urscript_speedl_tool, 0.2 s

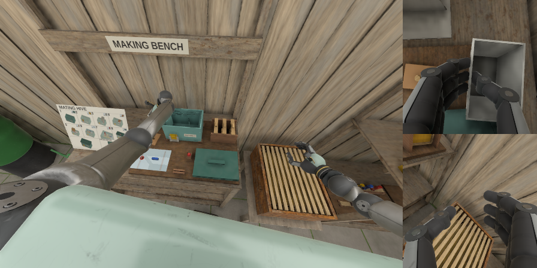R 481 616 334, -13 46 88, 67 -61 42, 43, tips 0 -31 145, 23 30 146, 0 30 146, -23 30 146. L -318 694 632, -50 86 11, 22 0 97, 0, tips 0 8 144, 23 -6 146, 0 -7 146, -23 -7 146. Base. Head 12 54. Camera 803, 0 81 58, 100 0 0

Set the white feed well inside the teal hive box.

speedl(in_tool([0.000, 0.000, 0.000, 0.00, 0.00, 0.00]), a=5) # right
rq_move(166) # right
set_thumb([0.000, 0.000, 0.000]) # right
set_index([0.000, 0.000, 0.000]) # right
set_middle([0.000, 0.000, 0.000]) # right
set_ring([0.000, 0.000, 0.000]) # right
speedl(in_tool([0.001, -0.002, -0.003, 0.00, 0.00, 0.00]), a=5) # left
rq_move(255) # left
set_thumb([0.000, 0.000, 0.000]) # left
set_index([0.000, 0.000, 0.000]) # left
set_middle([0.000, 0.000, 0.000]) # left
set_ring([0.000, 0.000, 0.000]) # left
set_base([0.000, 0.000, 0.00])
set_head([0.00, 0.00])
